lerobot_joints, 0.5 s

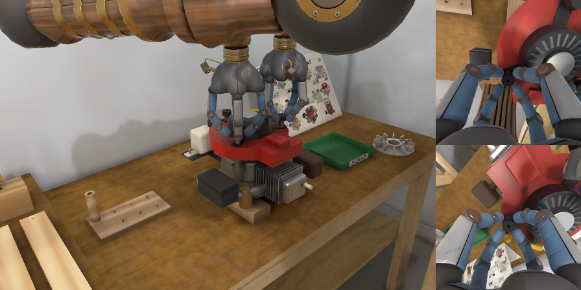R joints 38 87 -99 116 84 -83 63, 582 -94 987, 0 0 -100, 96 27 0, 34, tips 0 -27 179, 27 0 179, 0 27 179, -26 0 179. L joints 36 86 -99 119 82 -84 -126, 555 68 987, 0 0 -100, 87 -49 0, 34, tips 0 26 178, 27 0 178, 0 -27 179, -27 0 179. Torso joints 376. Base. Camera -173 508 1373, 79 -41 -45, -48 -88 -4
{"right_j1.pos": 38.5, "right_j2.pos": 87.5, "right_j3.pos": -99.1, "right_j4.pos": 116.4, "right_j5.pos": 83.5, "right_j6.pos": -82.9, "right_j7.pos": 63.0, "right_grip.pos": 17, "right_thumb_x.pos": 0.0, "right_thumb_y.pos": -26.6, "right_thumb_z.pos": 179.4, "right_index_x.pos": 26.9, "right_index_y.pos": 0.1, "right_index_z.pos": 179.1, "right_middle_x.pos": -0.3, "right_middle_y.pos": 26.7, "right_middle_z.pos": 179.2, "right_ring_x.pos": -26.4, "right_ring_y.pos": -0.4, "right_ring_z.pos": 178.7, "left_j1.pos": 36.3, "left_j2.pos": 86.3, "left_j3.pos": -98.6, "left_j4.pos": 119.3, "left_j5.pos": 82.2, "left_j6.pos": -84.3, "left_j7.pos": -125.6, "left_grip.pos": 17, "left_thumb_x.pos": 0.0, "left_thumb_y.pos": 26.3, "left_thumb_z.pos": 178.3, "left_index_x.pos": 26.6, "left_index_y.pos": 0.0, "left_index_z.pos": 178.5, "left_middle_x.pos": 0.1, "left_middle_y.pos": -27.0, "left_middle_z.pos": 178.6, "left_ring_x.pos": -26.6, "left_ring_y.pos": -0.1, "left_ring_z.pos": 178.6, "t1.pos": 376.2, "forward.pos": 0.0, "left.pos": 0.0, "turn_left.pos": 0.0}

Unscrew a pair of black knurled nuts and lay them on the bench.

{"right_j1.pos": 38.2, "right_j2.pos": 87.5, "right_j3.pos": -100.6, "right_j4.pos": 116.4, "right_j5.pos": 82.5, "right_j6.pos": -81.7, "right_j7.pos": 37.6, "right_grip.pos": 3, "right_thumb_x.pos": 0.0, "right_thumb_y.pos": 3.7, "right_thumb_z.pos": 162.9, "right_index_x.pos": -12.4, "right_index_y.pos": 0.3, "right_index_z.pos": 155.4, "right_middle_x.pos": 0.5, "right_middle_y.pos": -13.1, "right_middle_z.pos": 154.6, "right_ring_x.pos": 12.1, "right_ring_y.pos": -0.4, "right_ring_z.pos": 155.6, "left_j1.pos": 36.3, "left_j2.pos": 84.6, "left_j3.pos": -98.9, "left_j4.pos": 118.9, "left_j5.pos": 80.8, "left_j6.pos": -84.8, "left_j7.pos": -100.0, "left_grip.pos": 3, "left_thumb_x.pos": 0.0, "left_thumb_y.pos": -1.7, "left_thumb_z.pos": 163.4, "left_index_x.pos": -12.1, "left_index_y.pos": -0.6, "left_index_z.pos": 155.7, "left_middle_x.pos": -0.5, "left_middle_y.pos": 11.8, "left_middle_z.pos": 155.8, "left_ring_x.pos": 11.5, "left_ring_y.pos": -0.1, "left_ring_z.pos": 155.6, "t1.pos": 385.2, "forward.pos": 0.2, "left.pos": -0.1, "turn_left.pos": 0.0}
